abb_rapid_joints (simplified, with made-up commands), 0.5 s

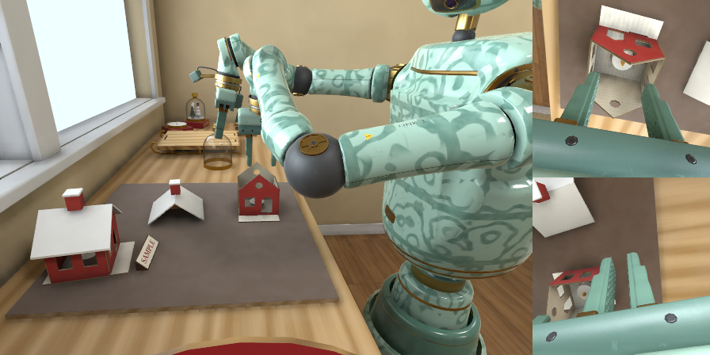R joints 95 29 -72 84 118 -120 -98, 594 -149 184, 19 5 -98, 20 -98 -1, 15. L joints 82 5 -61 92 125 -140 49, 471 -31 152, 2 -12 -99, 99 14 1, 47. Torso joints 285. Base. Camera 445 644 382, 2 -93 -38, -100 -3 3
T_ROB_R: MoveAbsJ [95.4,28.5,-71.6,83.7,117.9,-119.6,-98.5], v10, fine, tool0;
T_ROB_R: g_MoveTo 14.7;
T_ROB_L: MoveAbsJ [81.7,5.5,-61.5,91.8,125.2,-140.0,49.4], v10, fine, tool0;
T_ROB_L: g_MoveTo 46.5;
Set_torso [285.4];
Set_base [0.0,0.0,0.0];

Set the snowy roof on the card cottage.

T_ROB_R: MoveAbsJ [88.8,13.5,-69.1,75.6,88.6,-101.7,-106.8], v300, fine, tool0;
T_ROB_L: MoveAbsJ [91.1,28.4,-64.6,113.7,142.9,-136.7,53.0], v300, fine, tool0;
Set_base [0.0,-0.2,0.0];
